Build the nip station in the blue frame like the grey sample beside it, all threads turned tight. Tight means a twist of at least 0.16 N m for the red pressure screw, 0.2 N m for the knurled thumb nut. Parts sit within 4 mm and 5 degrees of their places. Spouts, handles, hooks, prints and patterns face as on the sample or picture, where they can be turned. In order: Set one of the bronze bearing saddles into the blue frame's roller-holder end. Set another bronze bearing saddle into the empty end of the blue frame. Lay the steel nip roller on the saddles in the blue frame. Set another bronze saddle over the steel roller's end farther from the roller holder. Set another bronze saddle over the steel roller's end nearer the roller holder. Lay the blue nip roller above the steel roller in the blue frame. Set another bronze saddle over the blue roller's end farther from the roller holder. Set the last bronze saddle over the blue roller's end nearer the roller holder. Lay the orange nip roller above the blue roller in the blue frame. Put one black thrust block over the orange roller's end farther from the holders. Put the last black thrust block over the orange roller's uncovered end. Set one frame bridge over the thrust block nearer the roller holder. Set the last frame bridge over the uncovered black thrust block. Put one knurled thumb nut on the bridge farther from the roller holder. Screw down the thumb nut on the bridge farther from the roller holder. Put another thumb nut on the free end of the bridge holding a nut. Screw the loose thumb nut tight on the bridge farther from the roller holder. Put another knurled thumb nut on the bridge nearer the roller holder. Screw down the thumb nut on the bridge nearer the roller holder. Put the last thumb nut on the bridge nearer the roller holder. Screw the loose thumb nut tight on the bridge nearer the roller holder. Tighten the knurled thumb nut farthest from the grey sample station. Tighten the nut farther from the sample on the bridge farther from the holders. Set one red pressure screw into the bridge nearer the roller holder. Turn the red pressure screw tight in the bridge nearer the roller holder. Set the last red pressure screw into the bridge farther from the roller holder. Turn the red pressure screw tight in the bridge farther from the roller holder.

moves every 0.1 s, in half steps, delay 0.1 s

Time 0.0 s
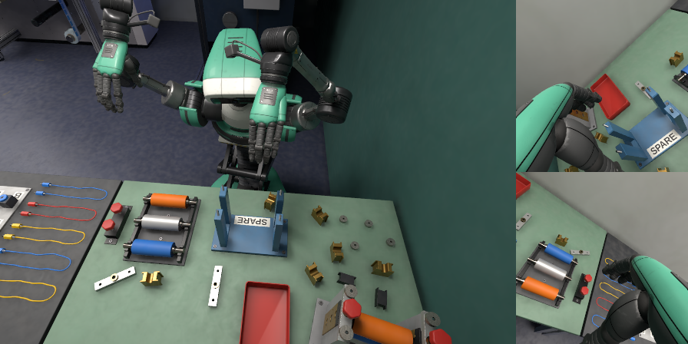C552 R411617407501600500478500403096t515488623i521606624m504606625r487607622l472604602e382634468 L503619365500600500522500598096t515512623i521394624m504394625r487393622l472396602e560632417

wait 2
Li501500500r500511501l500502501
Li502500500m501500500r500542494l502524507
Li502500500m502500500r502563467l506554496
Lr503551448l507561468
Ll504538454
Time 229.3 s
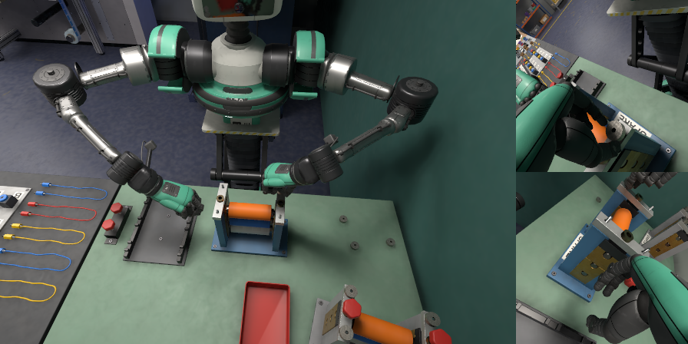C552 R449674349499600500600501491034t515522624i524571625m506571625r490540566l479539560e367611406 L516659354500600501586500449013t517474625i515436626m507456575r490460566l478461560e599608391

L553500543t498498499
L532498567
L495500561t500501500i502511499
L464500514i501509499
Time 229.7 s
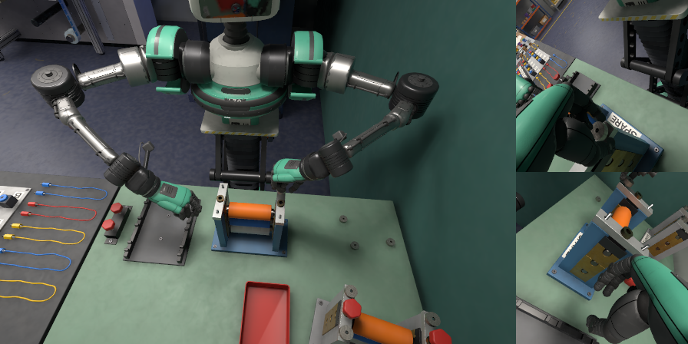C552 R448674349500600500600500490034t515522624i524571625m506571625r490540566l479539560e367611406 L522659361500600500586500450011t515470624i515433626m507456575r490460566l478461560e604609398

L449502458i500502500e462490443
L468502433
L506500441t494496499i500499500
L537500487t494492498
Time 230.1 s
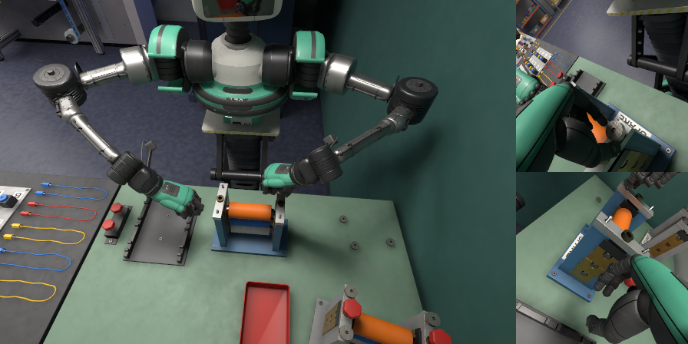C552 R449674349499600500600501491034t515522624i524571625m506571625r490540566l479539560e367611406 L516659354500600501586500449013t517474625i515437625m507456575r490460566l478461560e599608391

L553498543t498498499
L532498567
L496502560
L464500514i501509499
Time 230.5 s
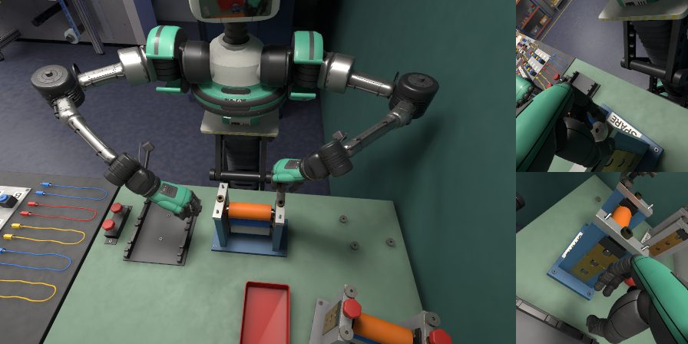C552 R448674349500600500600500490034t515522624i524571625m506571625r490540566l479539560e367611406 L522659361500600500586500450011t515470624i515433626m507456575r490460566l478461560e604609398

L449500458i500502500e462490443
L468500433
L506500441t494496500i500499500
L537502487t494493499
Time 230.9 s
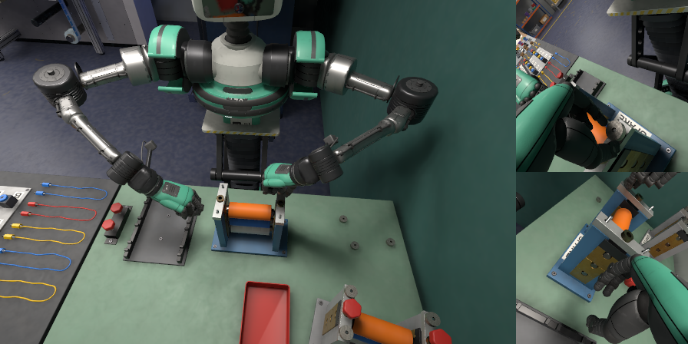C552 R449674349499600500600501491034t515522624i524571625m506571625r490540566l479539560e367611406 L516659354500600501586500449012t517474625i516437626m507456575r490460566l478461560e599608391

L553500543t499498500
L532498567
L495500561i502512498
L464500514i501509498
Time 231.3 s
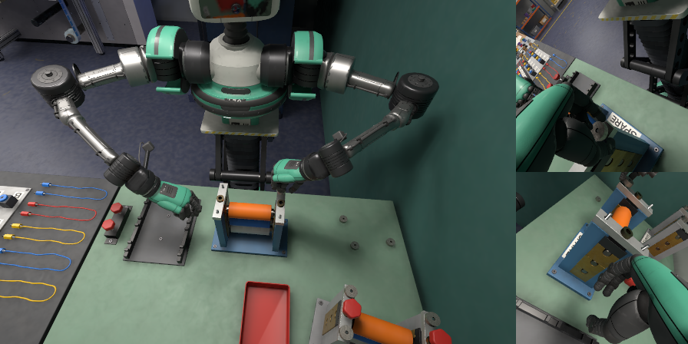C552 R448674349500600500600500490034t515522624i524571625m506571625r490540566l479539560e367611406 L522659361500600500586500450011t515470624i515433626m507456575r490460566l478461560e604609398

L449502458i500502500e462492443
L468502433i499499500e464492450
L506500441t494496499
L537500487t493493498
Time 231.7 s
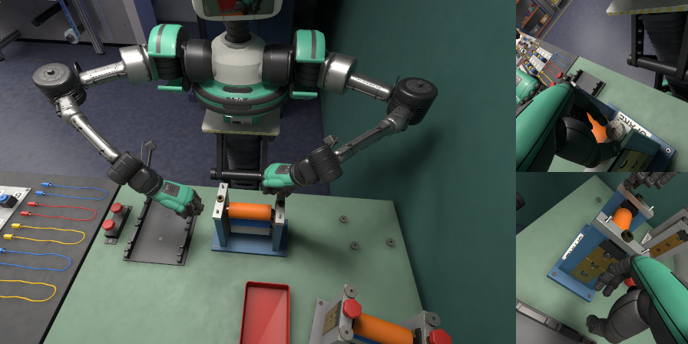C552 R449673350499600500600501491034t515522624i524571625m506571625r490540566l479539560e368611406 L516659356500600500586500450015t520477625i515437625m507456575r490460566l478461560e599609391

L553500543t498498499
L530498566t498500500
L496500560i502512499
L464498514i501509499
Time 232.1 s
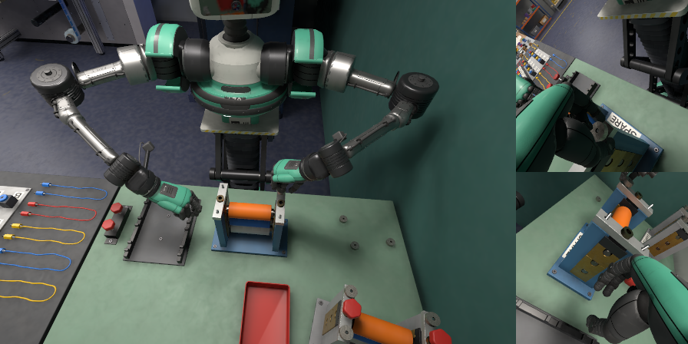C552 R448674349500600500600500490034t515522624i524571625m506571625r490540566l479539560e367610406 L522659361500600500586500449011t514470624i515432626m507456575r490460566l478461560e604609398

L449500458i500502500e462492443
L467502434
L506500441t494495499i500499500
L537502487t495493499
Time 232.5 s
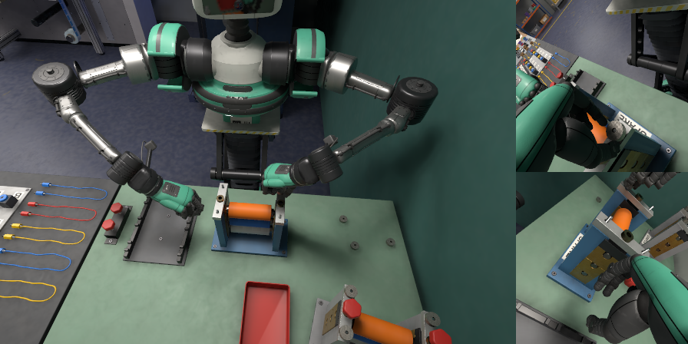C552 R449673350499600500600501491034t515522624i524571625m506571625r490540566l479539560e368610406 L516659356500600500586500450015t519477625i515437625m507456575r490460566l478461560e599608391

L553498543t499498500
L532498567
L496500560i502512498
L463500513i501509499
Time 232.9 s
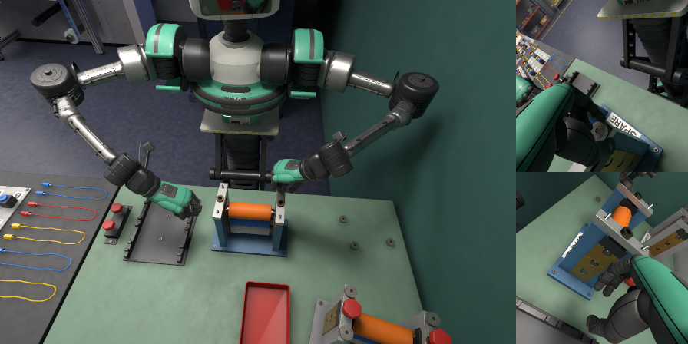C552 R448674349500600500600500490034t515522624i524571625m506571625r490540566l479539560e367610406 L522659361500600500586500449011t515470624i515433626m507456575r490460566l478461560e604609398

L449500458i500502500e462494443
L466500436i500499500e462492446
L499500446t494496499
L528502489t493492498
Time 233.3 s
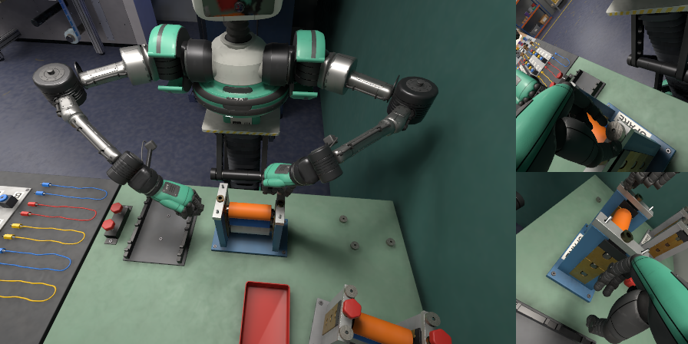C552 R449674349499600500600501491034t515522624i524571625m506571625r490540566l479539560e368611406 L516660355500600501586500449013t518474625i515436625m507456575r490460566l478461560e599608391

L547494543t497498499
L532498567t498500500
L501502557i501507499
L474500506
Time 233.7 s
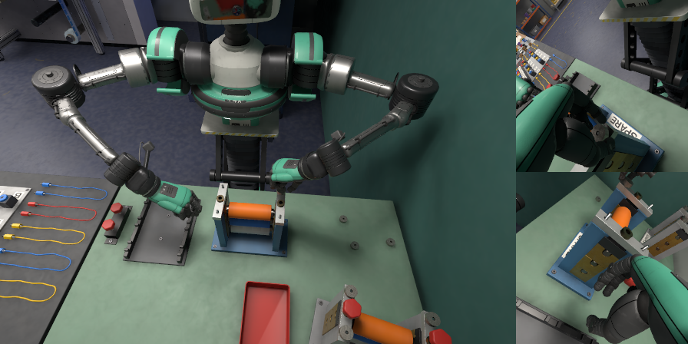C552 R448673349500600500600500490034t515522624i524571625m506571625r490540566l479539560e367612406 L521659362500600500586500449010t515470624i515434625m507456575r490460566l478461560e604610398

L462500449
L468500436e464492450
L481500457t494500500
Lt489496500
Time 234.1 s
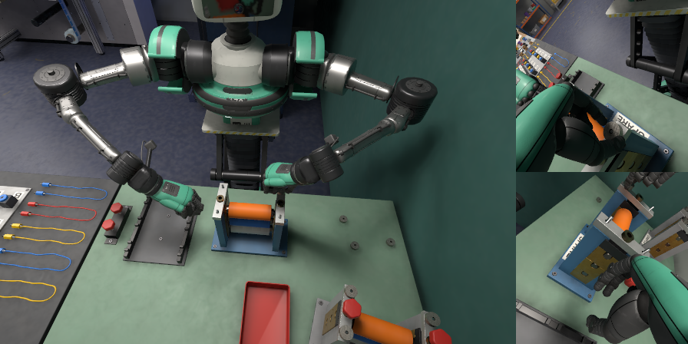C552 R449673350499600500600501491034t515522624i524571625m506571625r490540566l479539560e367612406 L516659355500600500586500450014t522475625i515436625m507456575r490460566l478461560e600609392

Lt495498499
Lt496499500
Lt498500500
hold
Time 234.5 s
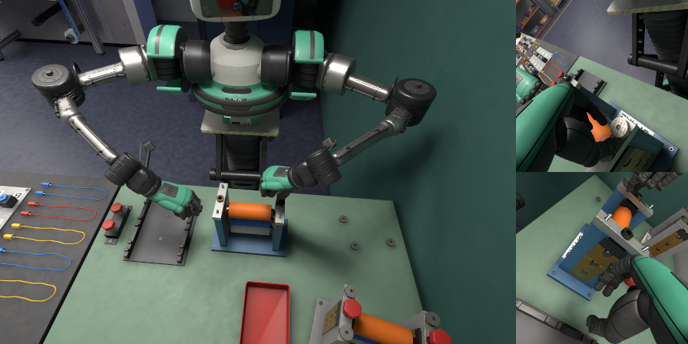C552 R448674349500600500600500490034t515522624i524571625m506571625r490540566l479539560e367611406 L515659354500600500586500449010t515471624i515436625m507456575r490460566l478461560e599609390

L503500500
L502498501
L502498501
hold
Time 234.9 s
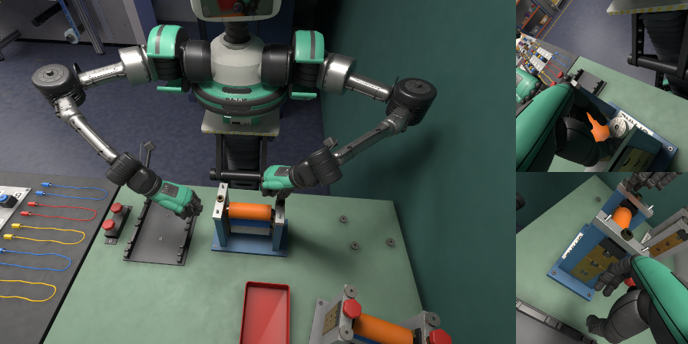C552 R448674349500600500600500490034t515522624i524571625m506571625r490540566l479539560e367611406 L516659354500600500586500449010t515471624i515436625m507456575r490460566l478461560e599609390

hold
L510502504t500502500i500498500
L518502507t500505500i500495500
L518500516
